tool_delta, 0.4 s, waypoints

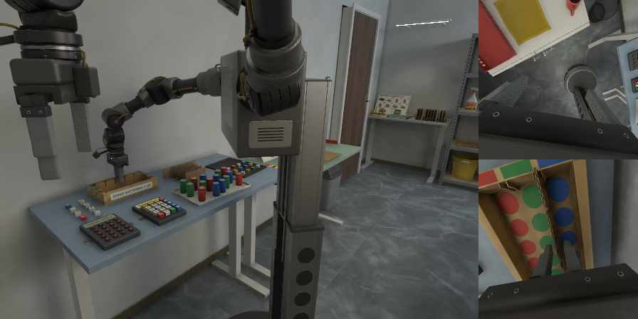R -552 488 1258, 0 100 0, -76 0 66, 22. L -228 111 375, 0 100 0, -18 0 98, 110. Base. Camera 545, 0 30 96, 100 -1 0

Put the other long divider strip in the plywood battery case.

R489498452 L500500500 B500500500
